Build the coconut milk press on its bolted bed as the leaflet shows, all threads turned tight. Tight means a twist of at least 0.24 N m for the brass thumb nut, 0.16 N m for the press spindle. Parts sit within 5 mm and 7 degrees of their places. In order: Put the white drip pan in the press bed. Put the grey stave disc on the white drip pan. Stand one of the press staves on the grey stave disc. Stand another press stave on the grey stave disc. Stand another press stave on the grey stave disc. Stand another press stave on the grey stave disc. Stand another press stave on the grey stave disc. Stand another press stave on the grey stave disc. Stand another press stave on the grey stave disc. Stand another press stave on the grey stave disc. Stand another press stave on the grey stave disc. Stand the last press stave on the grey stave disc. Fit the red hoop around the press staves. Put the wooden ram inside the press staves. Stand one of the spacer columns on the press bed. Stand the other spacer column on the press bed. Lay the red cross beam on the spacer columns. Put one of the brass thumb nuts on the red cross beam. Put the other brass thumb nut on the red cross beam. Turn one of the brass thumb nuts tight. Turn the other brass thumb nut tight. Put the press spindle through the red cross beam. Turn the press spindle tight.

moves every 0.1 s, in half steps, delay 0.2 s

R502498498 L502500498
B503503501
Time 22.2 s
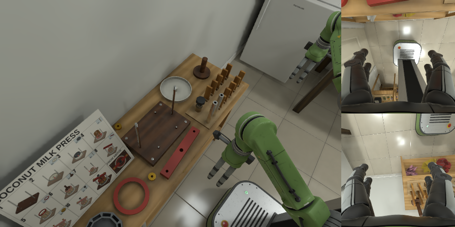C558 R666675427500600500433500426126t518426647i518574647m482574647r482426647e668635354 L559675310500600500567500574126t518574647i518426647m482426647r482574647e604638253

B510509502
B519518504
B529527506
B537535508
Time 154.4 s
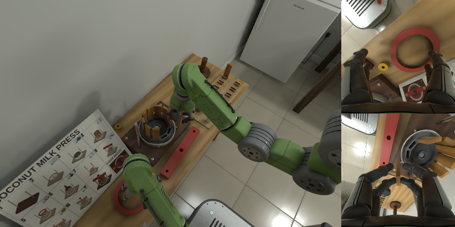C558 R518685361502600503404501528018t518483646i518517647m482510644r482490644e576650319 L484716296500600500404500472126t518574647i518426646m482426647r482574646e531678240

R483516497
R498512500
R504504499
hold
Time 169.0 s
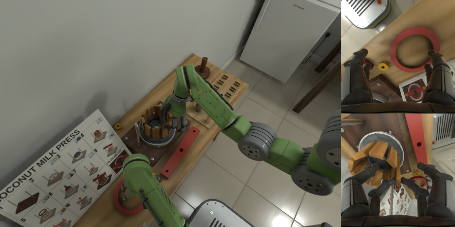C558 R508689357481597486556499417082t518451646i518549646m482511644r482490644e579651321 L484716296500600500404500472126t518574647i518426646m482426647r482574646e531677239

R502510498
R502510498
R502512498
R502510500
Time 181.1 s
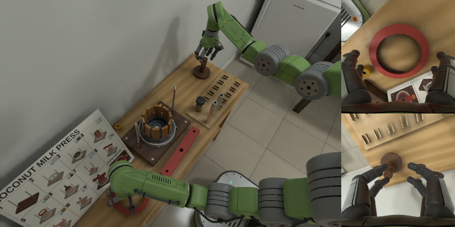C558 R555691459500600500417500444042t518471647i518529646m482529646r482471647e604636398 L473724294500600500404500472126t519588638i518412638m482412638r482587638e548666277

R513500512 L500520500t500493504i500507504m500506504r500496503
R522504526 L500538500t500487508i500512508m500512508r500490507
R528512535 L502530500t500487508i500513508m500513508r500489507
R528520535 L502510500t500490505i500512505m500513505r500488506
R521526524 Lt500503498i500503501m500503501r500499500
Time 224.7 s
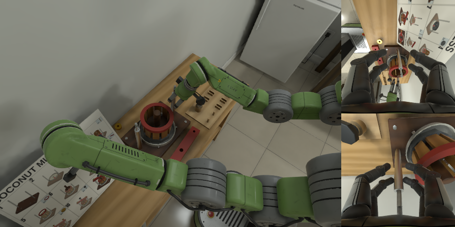C558 R517690388473594520438499421031t518477647i518523647m482521645r482481643e606652357 L458658308508596526420490560050t519533647i518467646m482468647r482533646e527620279

Rr500499503
Rm500498502r500501503
hold
hold
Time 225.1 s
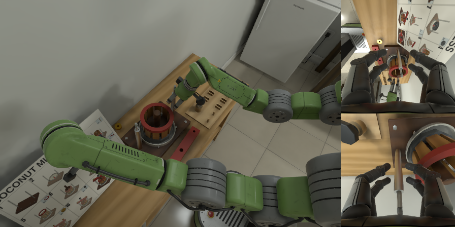C558 R517690388473594520438499421031t518477647i518523647m482526645r482474645e606652357 L458658308508596526420490560050t519533647i518467646m482468647r482533646e527620279

hold
R502478500t500497500i500503500m500502500r500498500
R504458499t500491500i500509500m500508500r500493500
R507452496500496500500t500490500i500510500m500509500r500491500
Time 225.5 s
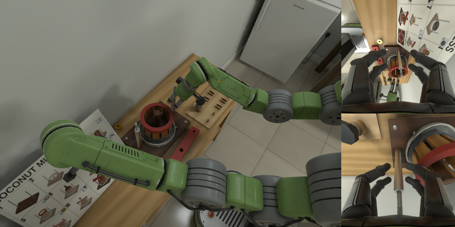C558 R517690388474594520438499421031t518476647i518523647m482525646r482475647e606652357 L458658308508596526420490560050t519533647i518467646m482468647r482533646e527620279

R514460491500490498500
R525464474499476494500
R538470458500462490500
R541490439502452487500
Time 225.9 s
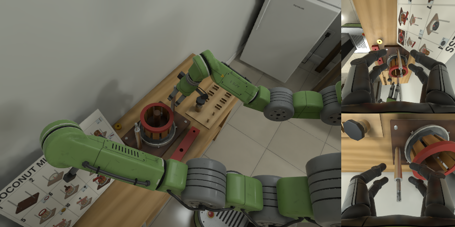C558 R520680386473595517445500416051t518466647i518533647m482533647r482467647e606649357 L458659308508596526420490560050t519533647i518467646m482468647r482533646e527620279

R537510429501446485500
R526526427501444485500
R519536433503442485500
R512542436505442485500
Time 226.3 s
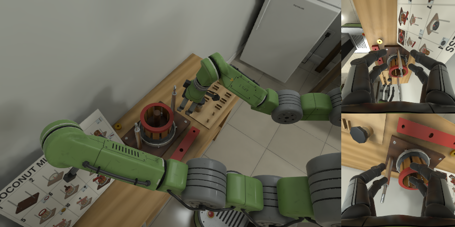C558 R526680374476597511474504403052t518466647i518534647m482534647r482466647e611648354 L459658308508596527420490560050t519533647i518467646m482468647r482533646e527620279

R506546440505442487500
R503548442506444489500
R501550447508444490500
R500554449511444492500
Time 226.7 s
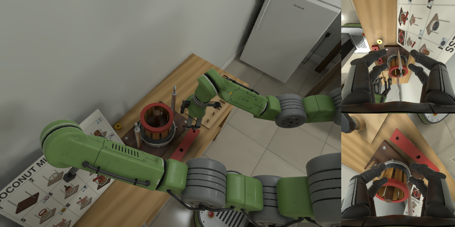C558 R528689361483598506516509402052t518466647i518534647m482534647r482466647e613649350 L458658308508596526420490560050t519533647i518467646m482468647r482533646e527620279

R498558449511442492500
R492562451511442494500
R491568453511444494500
R488574462511448496500e491510486
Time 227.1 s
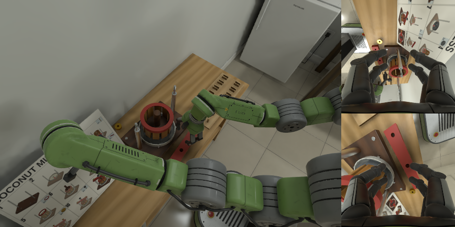C558 R527703349487599508559514421052t518466647i518534647m482534647r482466647e612652346 L458658308508596526420490560050t519533647i518467646m482468647r482533646e527620279

R489572474510454500500e494510489
R495560487506470501500
R501544496502484502500
R502522502
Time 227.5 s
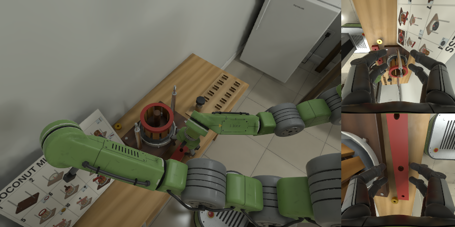C558 R525716343487599511581517443052t518466647i518534647m482534647r482466647e610653343 L458659308508596526420490560050t519533647i518467646m482468647r482533646e527620279

R502508502
hold
hold
hold
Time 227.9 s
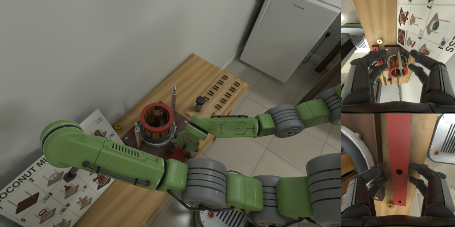C558 R525721343486598511583517447052t518466647i518534647m482534647r482466647e610655343 L458658308508596526420490560050t519533647i518467646m482468647r482533646e527620279

hold
hold
R500498502
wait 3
R504522499t500506500i500494500m500495500r500506500
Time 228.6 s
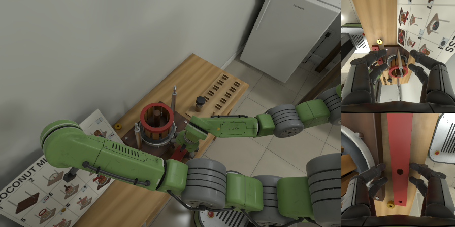C558 R524721343486598511583517446052t518466647i518534647m482534647r482466647e610655343 L458658308508596526420490560050t519533647i518467646m482468647r482533646e527620279

R504542497t500512500i500489500m500489500r500511500
R505534497t500505499i500493499m500493499r500507499
R502510500t500513496i500480494m500480494r500519494
Rt500524490i500464485m500464485r500535485
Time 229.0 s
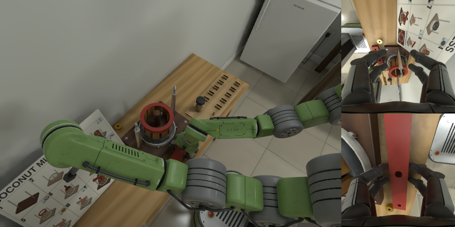C558 R525725343487599511583517446042t518472647i518530647m482530647r482471647e610656343 L458658308508596526420490560050t519533647i518467646m482468647r482533646e527620279

Rt500532486i500456478m500456478r500544478
Rt500531486m500457479r500543478
hold
hold
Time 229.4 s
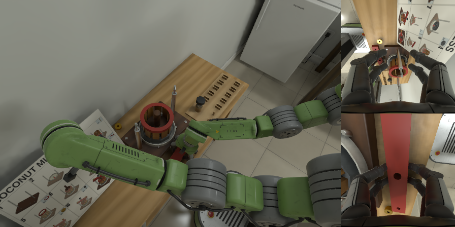C558 R525727343487599511583517446038t518473646i518527646m482527646r482473646e610656343 L458658308508596527420490560050t519533647i518467646m482468647r482533646e527620279

Rt500530487
hold
R502496502
R502480502
R502458502
R498432500
R500412500
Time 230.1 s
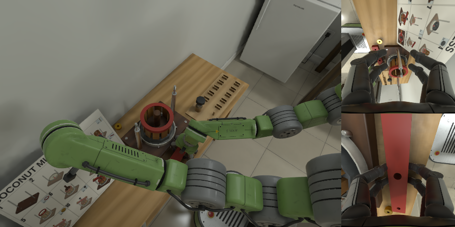C558 R525726343487599511583516446038t518474646i518527646m482527646r482474646e610656343 L458659308508596526420490560050t519533647i518467646m482468647r482533646e527620279

R497398505
R491390514 L504496499
R482386520500502500500
R476386523500504500500
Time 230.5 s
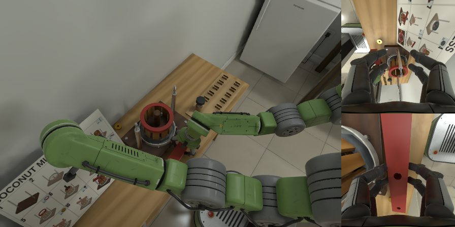C558 R525711343486598511583517447038t518474646i518527646m482527646r482474646e611653343 L458658308508596526420490560050t519533647i518467646m482468647r482533646e527620279

R472386524500506500500
R471388526
R467390527500504502500
R464390532500504502500
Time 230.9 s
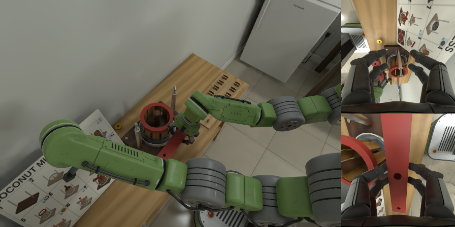C558 R520690348487599511581517445038t518474646i518527646m482527646r482474646e605644344 L458658309508596526420490560050t519533647i518467646m482468647r482533646e527620279

R458398535500506500500
R451406540
R444422548500504502500
R439436553500504502500
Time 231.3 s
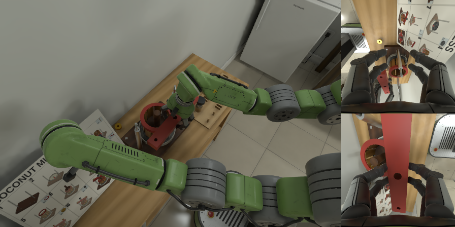C558 R511668355488599511579517442038t518474646i518527646m482527646r482474646e591628347 L458658308508596526420490560050t519533647i518467646m482468647r482533646e527620279

R447462549
R459486539500502502500
R480506522e480492510
R496512509e495504505
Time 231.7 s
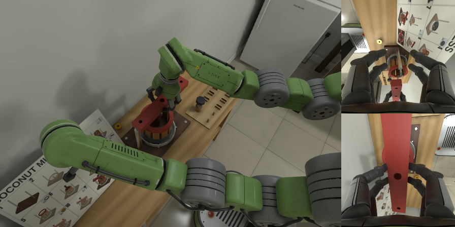C558 R498659365489599511578516440038t518474646i518527646m482527646r482474646e579618352 L458659309508596526420490560050t519533647i518467646m482468647r482533646e527620279

R504510499e500508500
Re500504500
hold
hold
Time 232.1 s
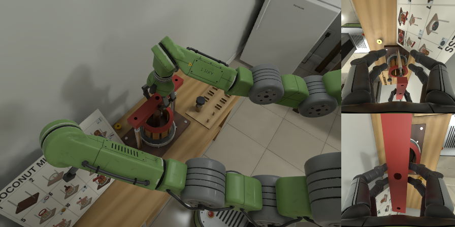C558 R496662367488599512578516440038t518474646i518527646m482527646r482474646e579619353 L458658309508596526420490560050t519533647i518467646m482468647r482533646e527620279

hold
hold
hold
hold
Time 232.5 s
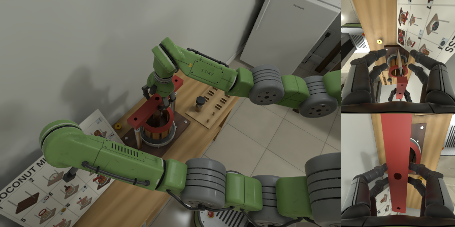C558 R496662367488599512578517440038t518474646i518527646m482527646r482474646e579619353 L458658308508596526420490560050t519533647i518467646m482468647r482533646e527620279

hold
R506492499
hold
R506492501
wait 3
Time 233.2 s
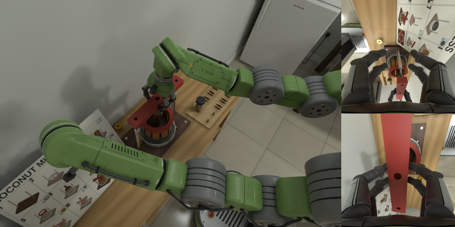C558 R496662367488599512578517440038t518474646i518527646m482527646r482474646e579619353 L458658309508596526420490560050t519533647i518467646m482468647r482533646e527620279

R502498502498500498500
R500504502497500496500
R501506504
R502502502
R504502499
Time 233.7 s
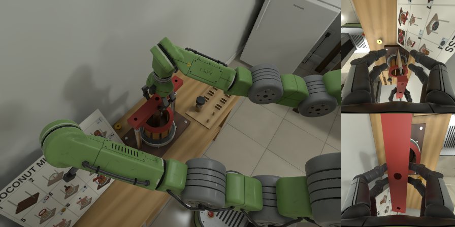C558 R496663368489599511578515439038t518474646i518527646m482527646r482474646e578619353 L458658309508596526420490560050t519533647i518467646m482468647r482533646e527620279

R506500499
R506498499
R504494499500500500500
R504494499
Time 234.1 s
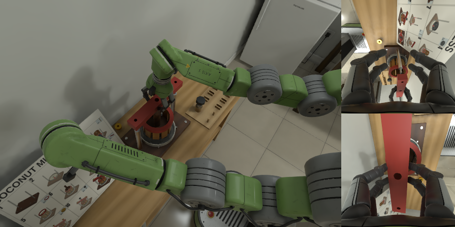C558 R496665368489599510578515439038t518474646i518527646m482527646r482474646e578619353 L458658309508596526420490560050t519533647i518467646m482468647r482533646e527620279

hold
hold
hold
R506506499
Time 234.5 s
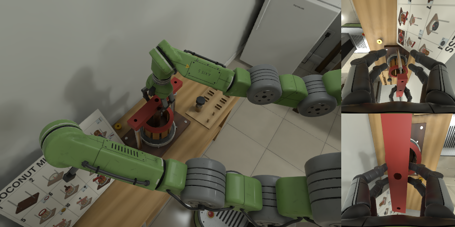C558 R496665368490599510578515439038t518474646i518527646m482527646r482474646e578619353 L458658309508596526420490560050t519533647i518467646m482468647r482533646e527620279

R506520499
R506530501498500500500
R502528502
R504524501
R504518499
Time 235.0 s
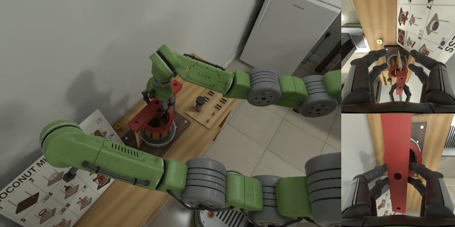C558 R496670368490599510578514439038t518474646i518527646m482527646r482474646e578622353 L458658308508596526420490560050t519533647i518467646m482468647r482533646e527620279

R506512499
R506510499
R504502499
hold
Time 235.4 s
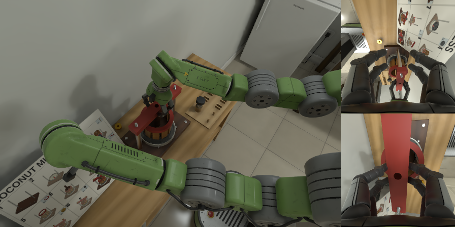C558 R496676368490599510578514439038t518474646i518527646m482527646r482474646e579625353 L458658309508596526420490560050t519533647i518467646m482468647r482533646e527620279

hold
hold
R506500501t500515495i500476492m500476492r500523492 L523502503500496500500t500495500i500505500m500506500r500495500
R506498499t500501500i500499500m500499500r500501500 L538506507498494500500t500489500i500511500m500510500r500489500
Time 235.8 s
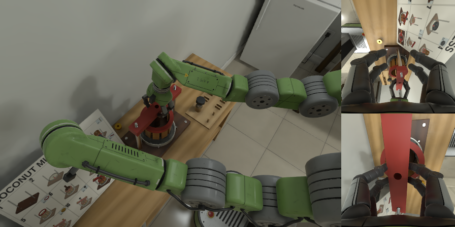C558 R496677368489599510578514439038t518474646i518528646m482527646r482474646e579626353 L458658308508596526420490560050t519533647i518467646m482468647r482533646e527620279

Rt500499500i500501500m500501500r500499500 L534506505498494500500t500496499i500507499m500507499r500493499
Rt500499500i500501500m500501500r500499500 Lt500486496i500521494m500521494r500478494
Rt500499500i500501500m500501500r500499500 Lt500497500i500503500m500503500r500497500
Rt500498500i500502500m500502500r500499500 Lt500492499i500510498m500510498r500490498
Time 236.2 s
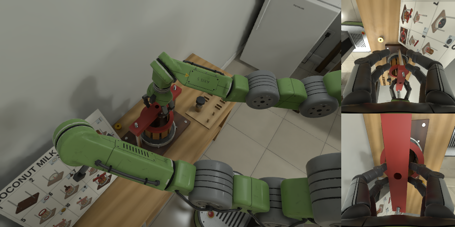C558 R496676368489599510578514439042t518471646i518530646m482530646r482471646e579626353 L463660309506596526418490557034t519526646i518476646m482476646r482524646e531623279

Rt500498500i500503500m500503500r500498500 Lt500484494i500522491m500522491r500479491
R504494501i500502500m500502500 Lt500502501i500495502m500495502r500505502
R504478501t500499500i500501500r500498500
R504464501500502500500t500499500r500498500 L511500502
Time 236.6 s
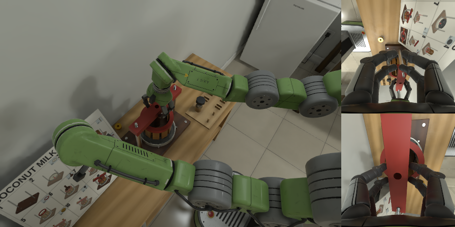C558 R496677368490599510578514439047t518469646i518532646m482532646r482470646e579626353 L463660309507596526418490557000t519510642i518495640m482494641r482507641e531623279

R506460501498512500500t500498500 L537510519498490500500
R506464501496524501500i500501500 L565520538494480501500e560530512
R509468504496532501500 L586524552492472502500e575536516
R513470505496536501500 L591520559492470502500m500499500
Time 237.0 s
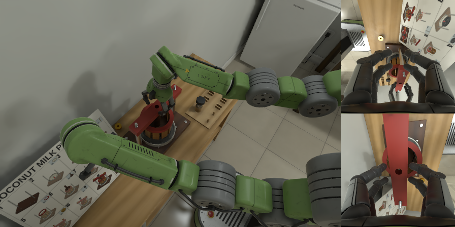C558 R496670368490599509575514435049t518468646i518532646m482532646r482468646e578623354 L467661312505597525416491553027t519521646i518479647m482479647r482521647e534625279

R515476505494538499500 L591524559492468500500
R512474508494538501500 L589522558491468498500
R514478509496538501500 L591526555491466498500
R514478509496536501500 L592526553491468498500
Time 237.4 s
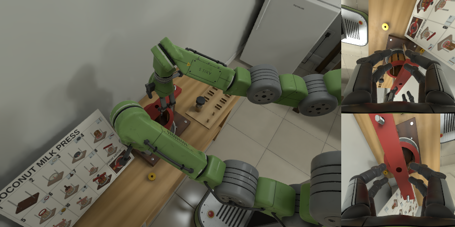C558 R498665369492599508555511417050t518467646i518533646m482532646r482468646e578620354 L485666324499598520406492534027t519522646i518478647m482478647r482522647e550633282

R516478509496534501500 L597526546491470498500
R516478507496530503500 L597528538493472495500
R513486504498518500500 L591532516495478497500
R506494501498506500500 L580538492495486497500
